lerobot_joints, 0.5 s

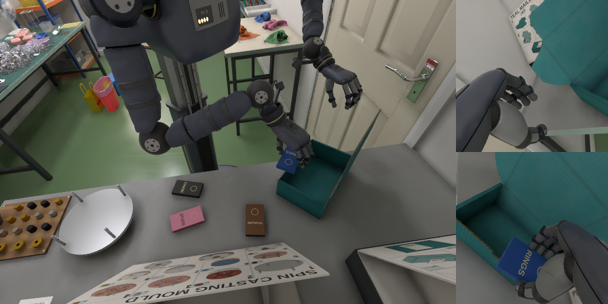R joints 11 12 -48 113 -4 -81 35, 423 2 129, -1 0 -100, 96 27 0, 51, tips 15 14 124, 21 80 125, 4 80 125, -13 80 122, -28 90 109. L joints 7 75 -54 125 -30 -34 95, 435 268 174, 41 -11 -91, -87 23 -42, 39, tips 15 -20 124, 21 -74 126, 5 -74 125, -12 -74 121, -27 -77 110. Torso joints 848. Base. Camera 643 -435 634, -54 45 -71, 70 71 -9
{"right_j1.pos": 11.3, "right_j2.pos": 11.5, "right_j3.pos": -48.1, "right_j4.pos": 112.8, "right_j5.pos": -4.2, "right_j6.pos": -81.0, "right_j7.pos": 35.3, "right_grip.pos": 53, "right_thumb_x.pos": 15.5, "right_thumb_y.pos": 13.8, "right_thumb_z.pos": 124.0, "right_index_x.pos": 21.0, "right_index_y.pos": 80.2, "right_index_z.pos": 124.8, "right_middle_x.pos": 3.9, "right_middle_y.pos": 80.1, "right_middle_z.pos": 125.1, "right_ring_x.pos": -12.6, "right_ring_y.pos": 80.1, "right_ring_z.pos": 121.7, "right_little_x.pos": -27.5, "right_little_y.pos": 90.2, "right_little_z.pos": 108.9, "left_j1.pos": 6.7, "left_j2.pos": 75.3, "left_j3.pos": -53.7, "left_j4.pos": 125.3, "left_j5.pos": -30.0, "left_j6.pos": -34.3, "left_j7.pos": 95.1, "left_grip.pos": 41, "left_thumb_x.pos": 15.3, "left_thumb_y.pos": -19.9, "left_thumb_z.pos": 124.3, "left_index_x.pos": 20.6, "left_index_y.pos": -74.1, "left_index_z.pos": 125.7, "left_middle_x.pos": 4.5, "left_middle_y.pos": -73.6, "left_middle_z.pos": 125.0, "left_ring_x.pos": -12.2, "left_ring_y.pos": -74.3, "left_ring_z.pos": 121.1, "left_little_x.pos": -27.0, "left_little_y.pos": -76.7, "left_little_z.pos": 109.5, "t1.pos": 848.5, "forward.pos": 0.0, "left.pos": 0.0, "turn_left.pos": 0.0}

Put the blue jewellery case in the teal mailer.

{"right_j1.pos": 18.6, "right_j2.pos": -1.4, "right_j3.pos": -49.0, "right_j4.pos": 92.1, "right_j5.pos": -12.9, "right_j6.pos": -79.0, "right_j7.pos": 45.5, "right_grip.pos": 38, "right_thumb_x.pos": 15.4, "right_thumb_y.pos": 29.1, "right_thumb_z.pos": 122.1, "right_index_x.pos": 21.0, "right_index_y.pos": 73.3, "right_index_z.pos": 124.1, "right_middle_x.pos": 4.0, "right_middle_y.pos": 75.2, "right_middle_z.pos": 124.2, "right_ring_x.pos": -12.5, "right_ring_y.pos": 77.9, "right_ring_z.pos": 121.2, "right_little_x.pos": -27.5, "right_little_y.pos": 90.4, "right_little_z.pos": 109.0, "left_j1.pos": 6.7, "left_j2.pos": 75.2, "left_j3.pos": -53.8, "left_j4.pos": 125.4, "left_j5.pos": -30.1, "left_j6.pos": -34.4, "left_j7.pos": 95.0, "left_grip.pos": 41, "left_thumb_x.pos": 15.4, "left_thumb_y.pos": -20.4, "left_thumb_z.pos": 124.5, "left_index_x.pos": 20.6, "left_index_y.pos": -74.0, "left_index_z.pos": 125.7, "left_middle_x.pos": 4.5, "left_middle_y.pos": -74.2, "left_middle_z.pos": 125.2, "left_ring_x.pos": -12.2, "left_ring_y.pos": -74.4, "left_ring_z.pos": 121.1, "left_little_x.pos": -27.0, "left_little_y.pos": -77.2, "left_little_z.pos": 109.5, "t1.pos": 849.3, "forward.pos": 0.0, "left.pos": 0.0, "turn_left.pos": 0.0}
